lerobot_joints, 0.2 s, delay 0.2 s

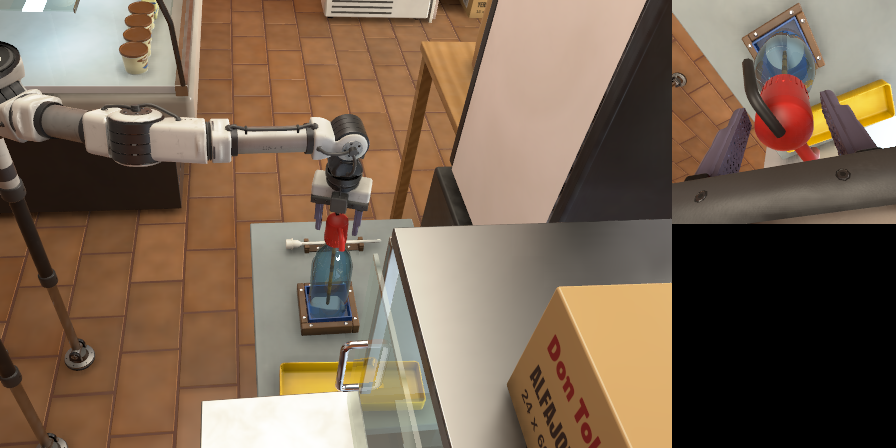R joints 34 104 -107 46 112 -88 109, 910 -141 287, -1 0 -100, 99 -16 -1, 64. Torso joints 674. Camera 810 -1041 1196, 8 70 -71, 100 -2 8
{"j1.pos": 34.0, "j2.pos": 103.9, "j3.pos": -106.8, "j4.pos": 46.3, "j5.pos": 111.6, "j6.pos": -88.3, "j7.pos": 109.2, "grip.pos": 58, "t1.pos": 673.5}

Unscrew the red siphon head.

{"j1.pos": 34.0, "j2.pos": 103.8, "j3.pos": -107.3, "j4.pos": 46.2, "j5.pos": 111.9, "j6.pos": -88.0, "j7.pos": 114.2, "grip.pos": 9, "t1.pos": 673.0}
